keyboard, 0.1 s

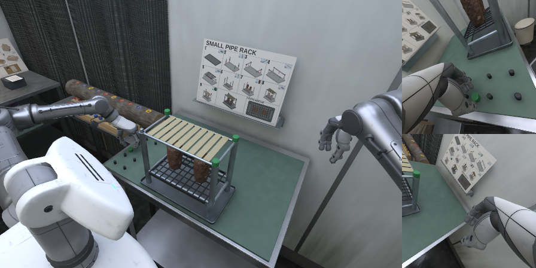R 378 408 480, 0 100 0, 6 0 100, 35, tips 14 25 135, 26 76 136, 7 76 135, -11 44 71. L -305 699 828, 0 100 0, -100 0 2, 32, tips 15 -27 134, 25 -75 135, 7 -75 135, -11 -44 71. Base. Camera 745, 3 60 80, 100 -4 0

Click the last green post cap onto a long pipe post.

L> f5 x1
